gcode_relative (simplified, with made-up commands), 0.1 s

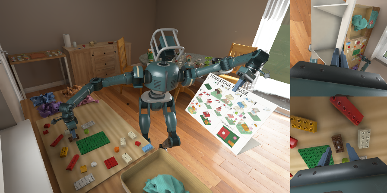R 382 -683 57, 0 1 -100, -86 -51 0, 47. L 542 279 430, 13 -48 -87, 24 -83 50, 3. Base. Camera 1244 -352 828, -85 15 -50, 15 99 3

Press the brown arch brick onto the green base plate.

T1 G91 G1 X0.5 Y-0.2 Z-3.1 A0.0 B0.0 C0.2 S47.4
T2 G91 G1 X0.0 Y0.0 Z0.0 A0.0 B0.0 C0.0 S0.0
